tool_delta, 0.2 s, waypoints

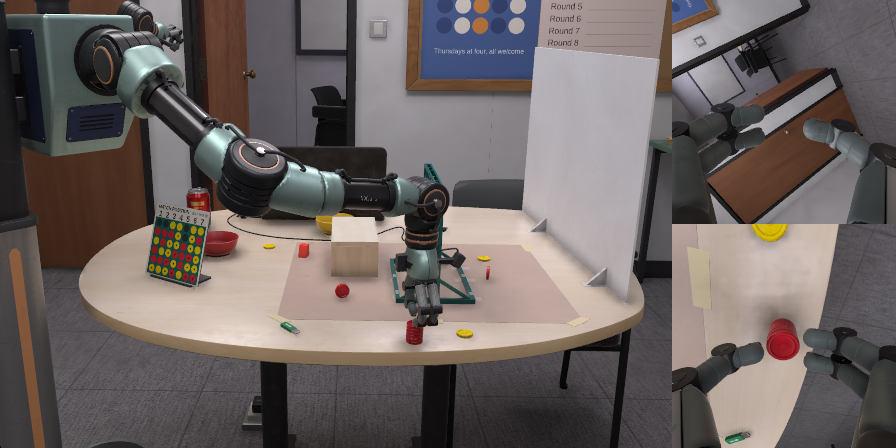R 154 527 1173, -1 100 0, 22 0 -97, 32, tips 0 -26 130, 12 24 130, -12 24 130. L -489 82 2085, 16 42 89, -53 80 -28, 32, tips 0 25 130, 12 -24 131, -12 -24 131. Base. Camera 570, 0 28 96, 100 0 0

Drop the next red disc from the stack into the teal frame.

R499500511500500500501t500500500i500500500m500500500 L500500500t500501499i500501500m500500500 B500500500
